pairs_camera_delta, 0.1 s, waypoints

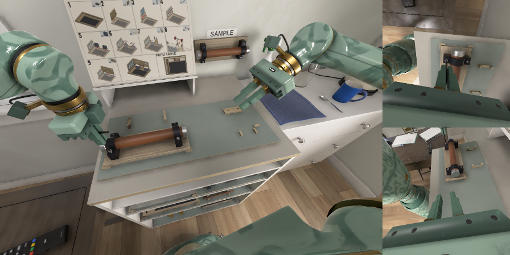R 147 -75 406, -71 61 35, -33 -72 61, 20. L -252 33 383, -1 65 76, -9 -76 64, 4. Base. Head -20 49. Camera 443, 0 -65 -76

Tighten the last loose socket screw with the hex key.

R: position x=+1 y=+0 z=+0 rotation rx=-0.4 ry=+0.6 rz=-0.2 | L: position x=+0 y=+0 z=+0 rotation rx=-0.3 ry=+17.1 rz=+19.9 grip=-4 | base forward=+0 left=+1 turn_left=+0.0 | head pan=+0.3 tilt=-0.1
